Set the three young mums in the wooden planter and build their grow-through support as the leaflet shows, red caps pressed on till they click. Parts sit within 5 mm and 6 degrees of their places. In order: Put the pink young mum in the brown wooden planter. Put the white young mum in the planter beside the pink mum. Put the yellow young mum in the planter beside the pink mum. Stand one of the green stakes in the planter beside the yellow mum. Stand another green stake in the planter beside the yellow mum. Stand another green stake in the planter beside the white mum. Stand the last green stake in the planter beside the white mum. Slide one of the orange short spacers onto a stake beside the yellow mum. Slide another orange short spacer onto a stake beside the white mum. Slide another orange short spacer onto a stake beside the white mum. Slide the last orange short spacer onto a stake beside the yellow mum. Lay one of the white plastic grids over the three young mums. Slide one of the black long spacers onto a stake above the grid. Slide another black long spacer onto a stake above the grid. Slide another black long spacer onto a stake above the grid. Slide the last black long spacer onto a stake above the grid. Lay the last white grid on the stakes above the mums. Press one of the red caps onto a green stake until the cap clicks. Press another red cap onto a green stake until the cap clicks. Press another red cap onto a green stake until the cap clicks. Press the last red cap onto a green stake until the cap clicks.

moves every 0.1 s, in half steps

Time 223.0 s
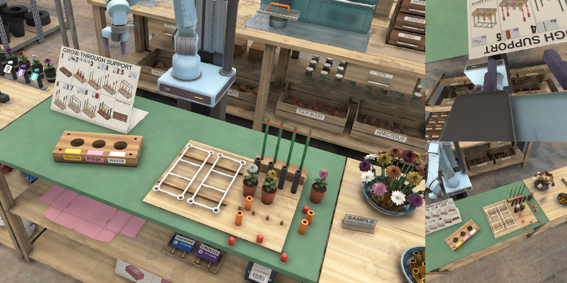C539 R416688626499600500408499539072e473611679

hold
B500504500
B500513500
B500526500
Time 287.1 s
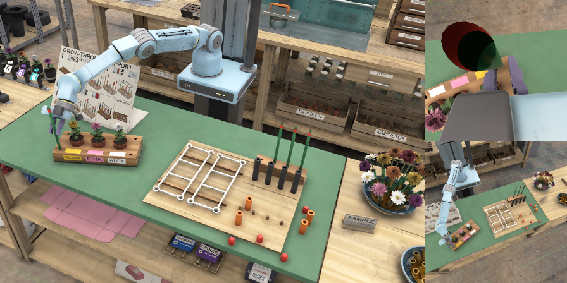C539 R364734543479568430404498527019e438674623

R507492506
R513482515
R517462533e518432510
R525446545500500500505e525410518
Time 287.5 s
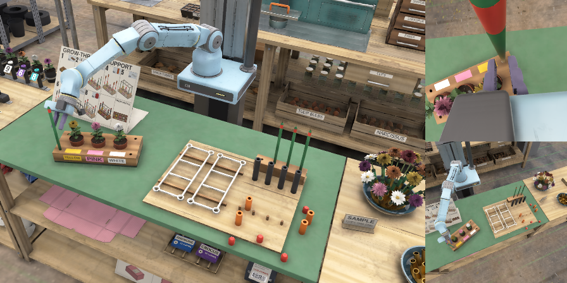C539 R366729548479568430404498527019e440665624

R544432541500494500500e532400524
R563430531500490500500
R581440514500484500500
R596450503500478500500
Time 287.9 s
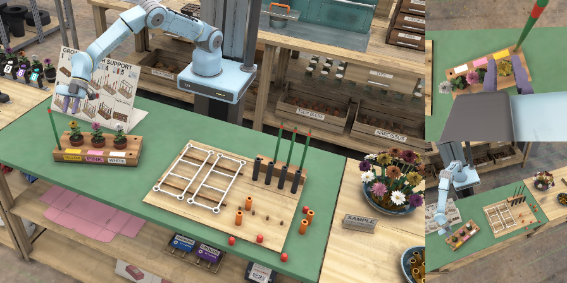C539 R381715553485567428402498518024e448644629

R606464495500474500500
R609474492500474500500
R611482490500474498500
R611488490500472498500e539464509
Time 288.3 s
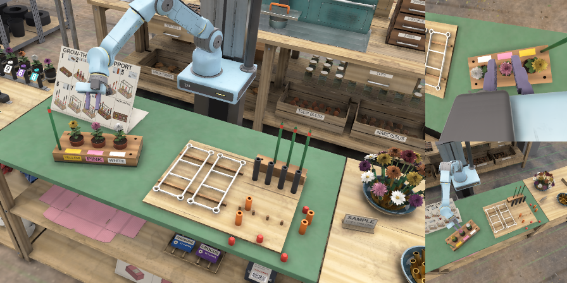C539 R405709552499567426400498499024e457632633

R611494490500472500500e537470507
R611496489498474500500e534472506
R611498490498474498500
R613502491500474498500
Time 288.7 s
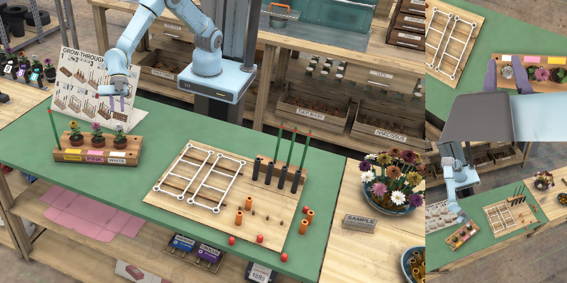C539 R429709550514567427402499480024e464625635

R611504490500474500500
R613504491498474500500
R609504492498474500500
R609506492500474500500
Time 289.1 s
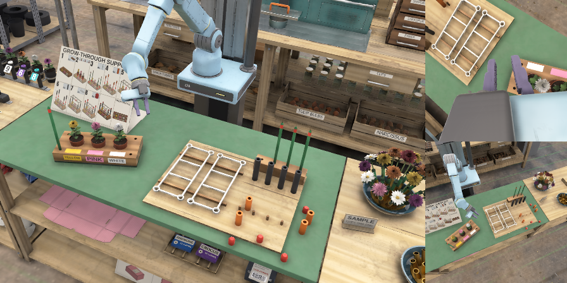C539 R453710547528566431408498461024e470622635

R610508492500474500500
R610508494500474498500
R608508494502474498500
R610510492502472500500e535502481
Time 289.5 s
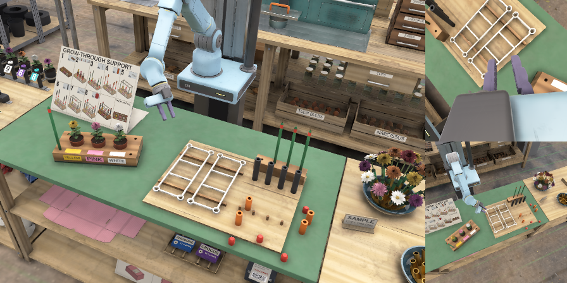C539 R477712546542567438417499444024e476621633

R610512492500472500500e535504479
R608512494500472500500
R608510494502472500500
R608510494502472500500
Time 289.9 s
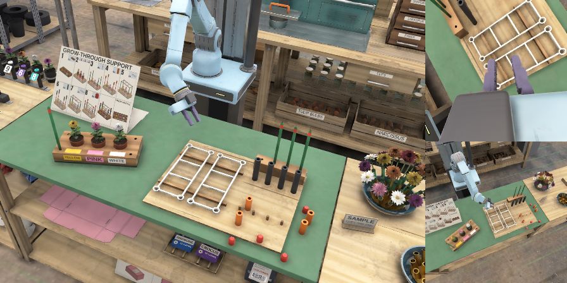C539 R501714544553567449431499427024e484622628

R608512494500474500500
R608512496500474500500
R608512494502472500500
R608512494502472500500e548520470
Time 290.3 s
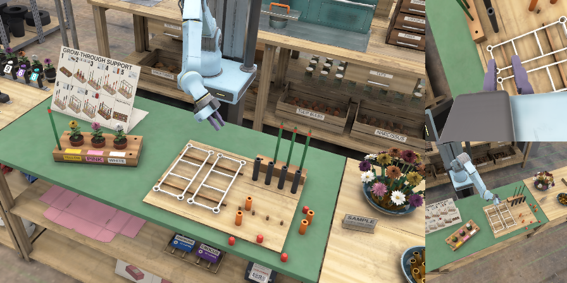C539 R525717543563568462448500415024e491625623

R608514494500472500500e550522470
R608514494500474502500
R606514493500476500500
R606514493500478500500
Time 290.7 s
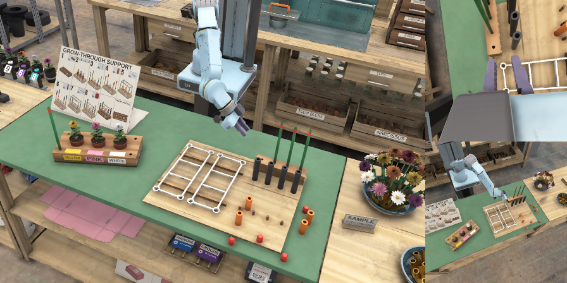C539 R549720541569568474465500406024e502631616

R598514494500482500500
R590516494500488500500
R567514495500494500500
R542510495
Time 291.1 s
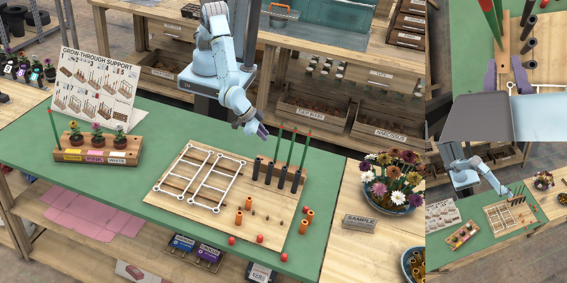C539 R566723540570568480473500404024e512637612

R519504496
hold
R500500500
R500500500
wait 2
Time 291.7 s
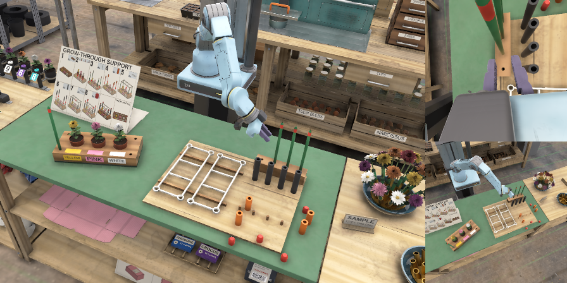C539 R567724539570568480473500404024e513638611

R506508499
R513516497
R524528493e521522488
R531536491500498502500
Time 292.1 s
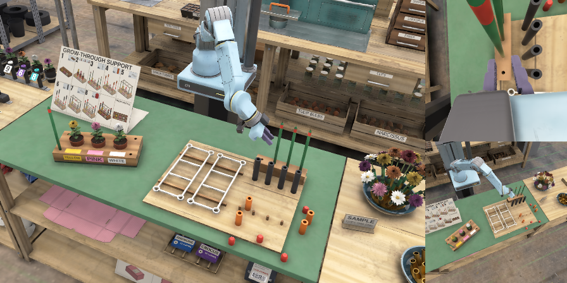C539 R571728539570568480473500404024e515640610

R533538489
R529530488
R520520492
R512512494
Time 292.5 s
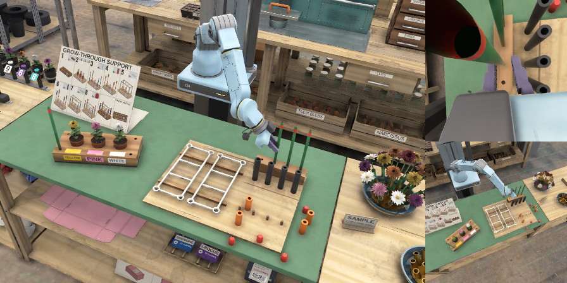C539 R577734536570569481474500404024e520647606

R503506495
hold
R500500500
R500500500500500500476
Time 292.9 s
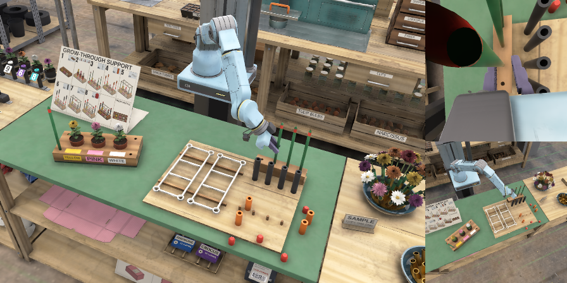C539 R577734536570569480474499404024e520648606

R500500500
hold
hold
hold
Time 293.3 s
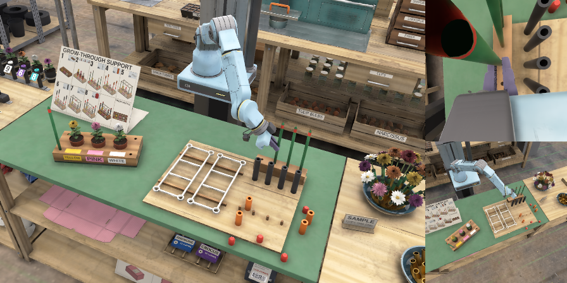C539 R577734536570569480474499404009e520648606

hold
R500498500
R500490500
R500478500
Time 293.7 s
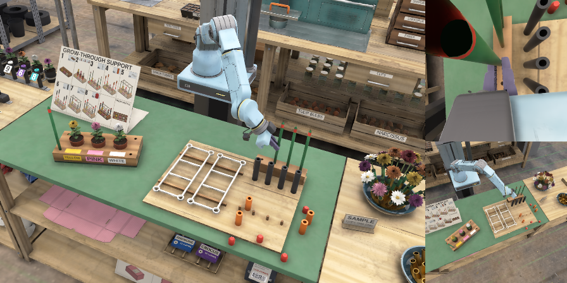C539 R577733536570569480474499404009e520647606

R500462500
R500448500
R500442502
R500446500
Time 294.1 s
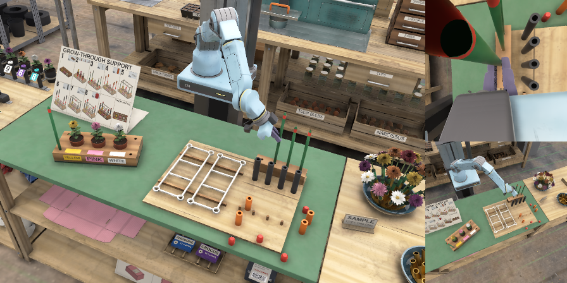C539 R577722536570569480474499404009e521641610

R500462500
R500478500
R500490500
hold
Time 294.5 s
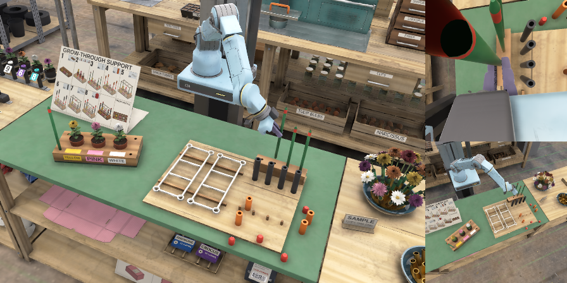C539 R577718536570569480474499404009e521638612

hold
hold
R489498502
R474496504
R449494509500504500500
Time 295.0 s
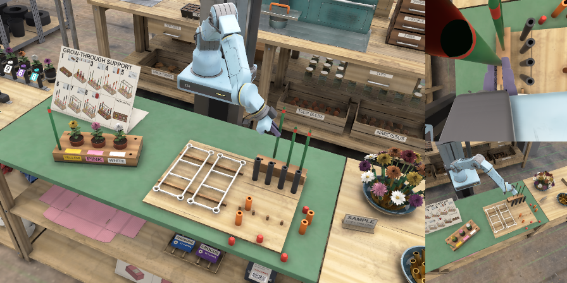C539 R574717536570569480474499404009e519637612

R427492512500506500500e463472516
R411490514500510500500
R402490517500516500500
R396490517502522500500
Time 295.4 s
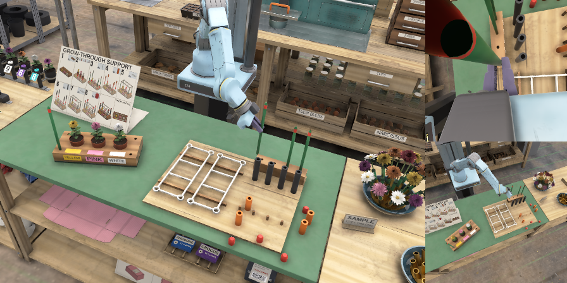C539 R556715539568569474466499406009e509631616

R396490517502526502500
R398492518502526502500e463466535
R393492519501526504500
R393494519503526505500
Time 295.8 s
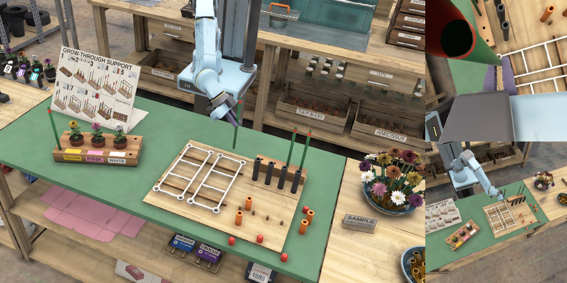C539 R533713544561570462448499415009e500623624

R395494519503526503500
R397496520503526503500
R395498521503526503500
R395498521502524502500
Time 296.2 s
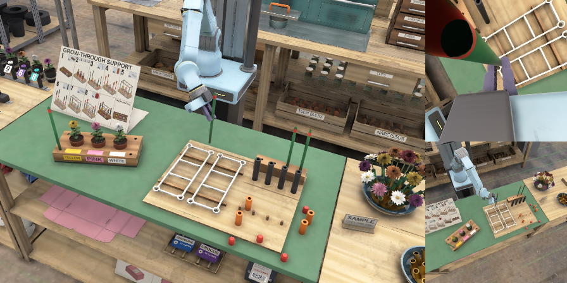C539 R510712548550572453432500427009e492618630

R397498522502524502500e476486523
R396498523503526503500
R397496522503526503500
R392498523502526500500
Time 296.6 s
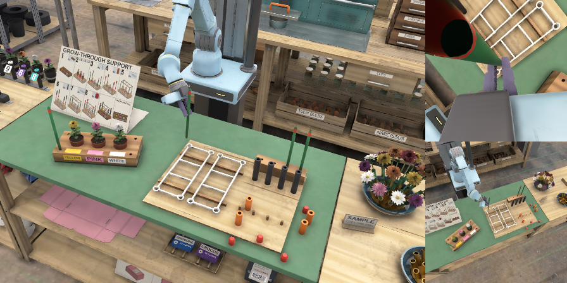C539 R487712553539574446419500441009e487616635

R394500523500526500500
R394500523500526500500
R394498523500526500500
R394498523500526500500
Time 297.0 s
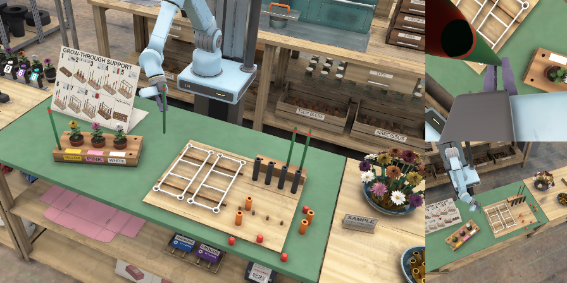C539 R464711558528574439409500458009e479615639

R396500523498526500500
R396502523498526500500
R394500525496526499500e470508505
R394500525496526499500
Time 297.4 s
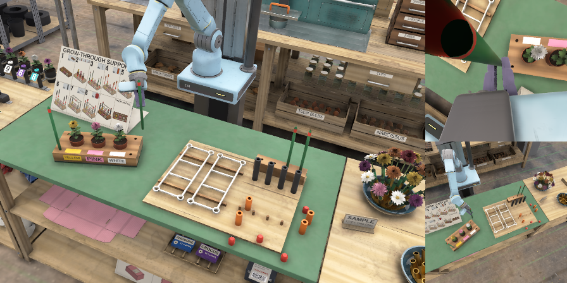C539 R441711564516573433403500477009e472617641

R396502525496526499500
R394502525496528499500
R396502525498526502500
R393502527498526502500
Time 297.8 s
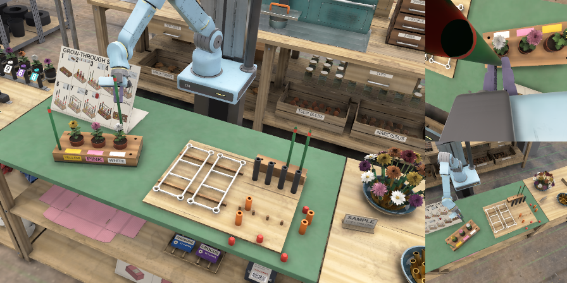C539 R418712570503571430400500497009e464620642

R395504527496526499500
R395504527496526499500
R393504527498526502500
R397506528500524502500
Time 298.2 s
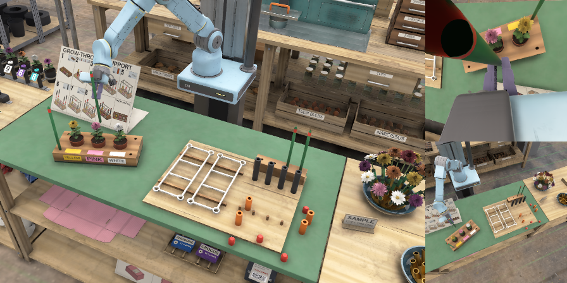C539 R395713576489570429401501516009e455625643

R397506530500520500500
R408506526500512500500
R417504524500508500500
R441502517
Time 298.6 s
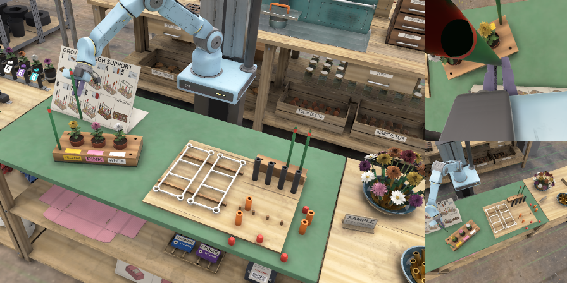C539 R374714582481570431404501526009e446632643

R465502510e484518496
R483500504
hold
hold
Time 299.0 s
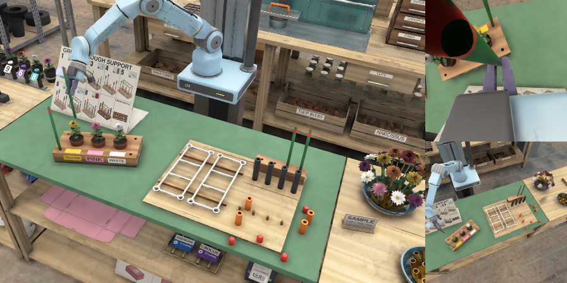C539 R369714583481570431404501527009e444635642

R500500502
hold
hold
hold
R498504489
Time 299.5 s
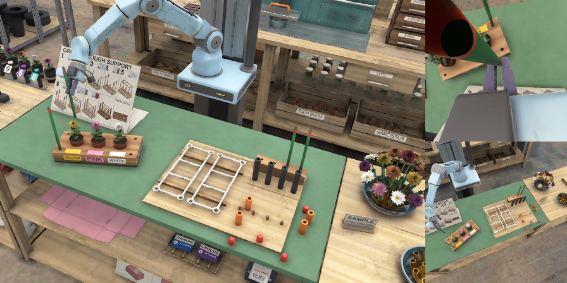C539 R369714583481570431404501527009e444635643

R495510476500500502500
R489520460
R484524451498500502500
R485526449497502503500
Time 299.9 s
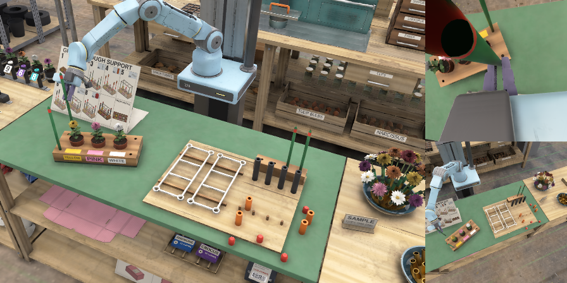C539 R367718576481569430404500527009e442641638

R489524457
R492526472500500502500
R495528487
R497528495
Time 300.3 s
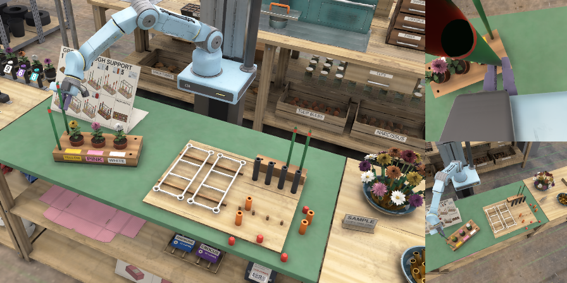C539 R365724569479568430404498527009e440648635

R500530500
R500538500
R500540500
R500534500
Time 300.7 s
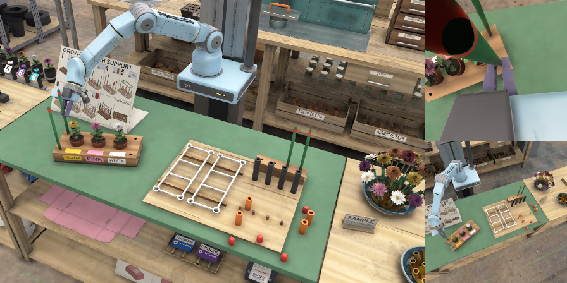C539 R365732569479568430404498527009e437652634

R500522502500500500510
R500510502
hold
hold
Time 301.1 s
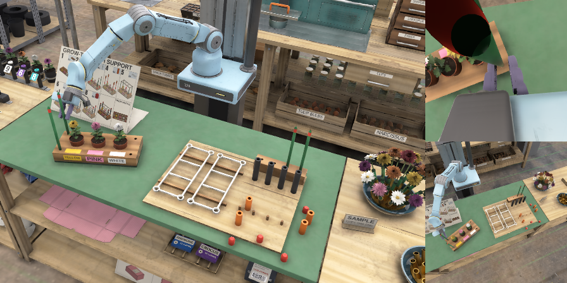C539 R365735569479568430404498527019e436654634

hold
hold
R506492508
R512482517
R518466529
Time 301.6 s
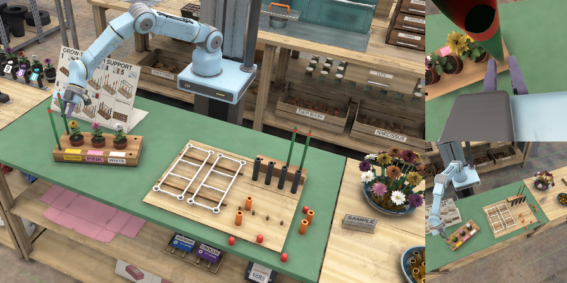C539 R366733571479568430404498527019e437651635

R525456532500500500505e525446518
R548450521500498500500e540436513
R575450505500496500500
R591454490500492500500
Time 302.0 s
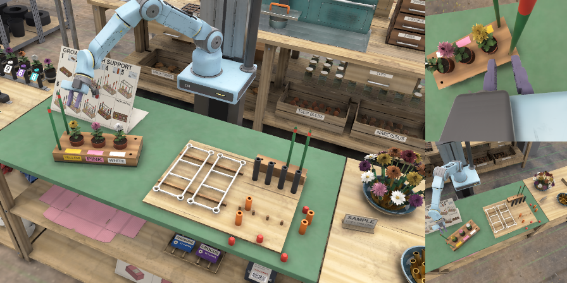C539 R376723575480568430403498526024e445637639

R599460478500488500500
R601468470502482498500
R604472468502478498500
R604476468500476500500
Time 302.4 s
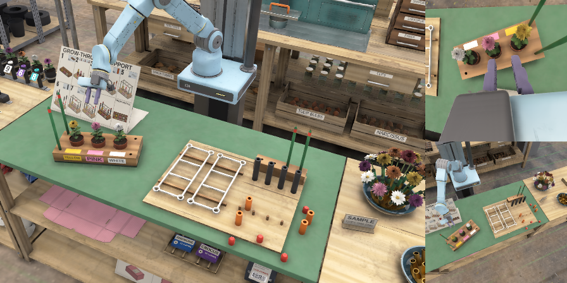C539 R398715570489569428401499514024e456626640

R606478467500476500500
R604482468502476498500
R606486467502474498500
R608488469502476498500
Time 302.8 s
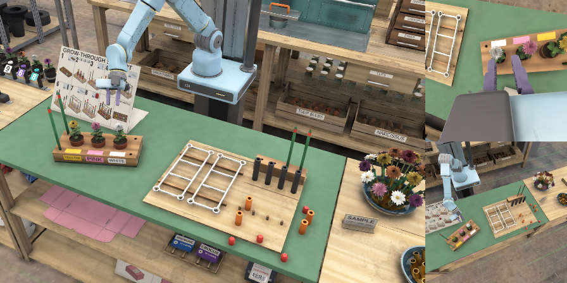C539 R421711562502569428400499496024e465621640

R607490471502476500500
R609492474502476500500
R606494475502476500500e541488491
R608496475502476500500
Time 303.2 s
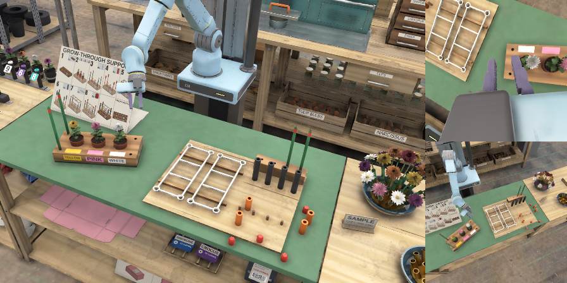C539 R445709556515570431402499478024e474617639

R608496475502476498500
R608500477502476498500
R610500478500476500500
R612502478500474500500
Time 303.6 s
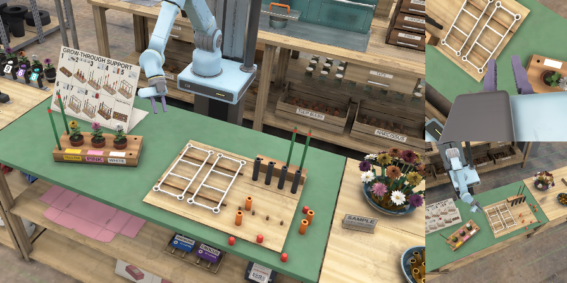C539 R469709551527571435408499461024e481616637

R607502479500476500500
R609504480500476500500
R611504480498476498500
R609506482498476498500e534510477
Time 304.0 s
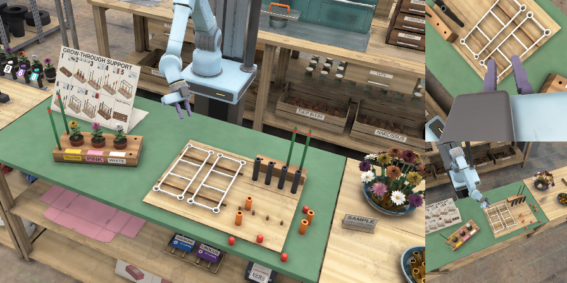C539 R493709546539571441417499444024e488617633

R609508482498476500500
R611508482498476500500
R608508484498476498500
R608512484500476498500
